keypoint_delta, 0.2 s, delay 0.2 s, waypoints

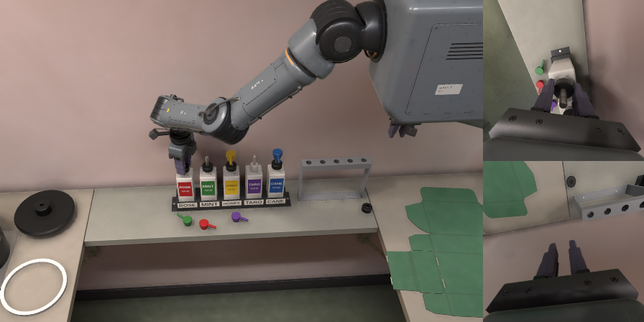R 512 1033 1191, -2 96 26, -100 -1 -7, 24. L -183 1146 1142, 0 100 1, 33 -1 94, 36. Base. Camera 1336, 1 70 71, 100 -1 0

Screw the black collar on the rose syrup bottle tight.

R501500500 L501501500520500501478499495 B500501500
